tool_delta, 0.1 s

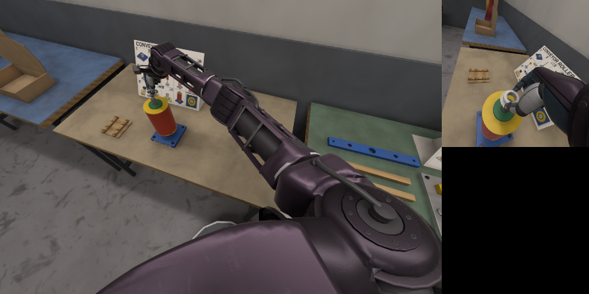R -278 410 510, -30 94 -17, -53 -2 85, 15, tips 13 20 105, 13 57 105, 6 38 53, -8 35 48, -18 35 43. Base. Camera 692, 0 85 52, 100 0 0

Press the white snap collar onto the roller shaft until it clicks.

R500500500500500500485t504537484i507465482m500500500r500499500l500500500 B500500500
